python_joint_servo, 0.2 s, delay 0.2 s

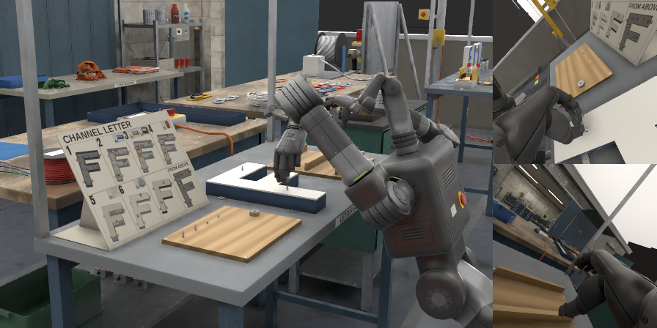R joints 73 87 -13 138 50 -86 60, 480 -398 159, 60 -23 -77, 72 -26 64, 86, tips 15 -4 124, 21 98 125, 4 97 125, -13 98 122, -27 94 107. L joints 158 8 -114 96 129 -112 165, 435 76 76, 0 1 -100, 8 -100 -1, 19, tips 15 -26 125, 24 -60 126, 6 -61 125, -10 -43 56, -22 -42 51. Torso joints 96. Base. Camera -293 1636 566, 46 -85 -25, -88 -48 1
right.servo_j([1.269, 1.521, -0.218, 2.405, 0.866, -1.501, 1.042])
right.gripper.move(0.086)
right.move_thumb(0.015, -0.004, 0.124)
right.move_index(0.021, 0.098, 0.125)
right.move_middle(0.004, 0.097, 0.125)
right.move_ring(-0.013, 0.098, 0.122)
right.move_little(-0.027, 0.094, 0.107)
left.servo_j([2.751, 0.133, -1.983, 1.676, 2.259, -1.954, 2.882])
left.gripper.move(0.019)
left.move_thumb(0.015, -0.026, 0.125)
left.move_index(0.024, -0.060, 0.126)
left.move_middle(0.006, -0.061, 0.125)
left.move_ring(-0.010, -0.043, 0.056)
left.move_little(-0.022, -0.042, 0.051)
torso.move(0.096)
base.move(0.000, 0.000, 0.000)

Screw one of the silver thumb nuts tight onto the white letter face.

right.servo_j([1.273, 1.519, -0.216, 2.405, 0.868, -1.504, 1.040])
right.move_thumb(0.015, -0.003, 0.124)
right.move_middle(0.004, 0.096, 0.125)
right.move_ring(-0.013, 0.097, 0.122)
right.move_little(-0.028, 0.098, 0.105)
left.servo_j([2.729, 0.077, -1.997, 1.627, 2.324, -1.939, 2.969])
left.gripper.move(0.004)
left.move_thumb(0.016, -0.040, 0.121)
left.move_index(0.023, -0.055, 0.124)
left.move_middle(0.006, -0.057, 0.123)
left.move_ring(-0.011, -0.044, 0.055)
left.move_little(-0.021, -0.042, 0.051)
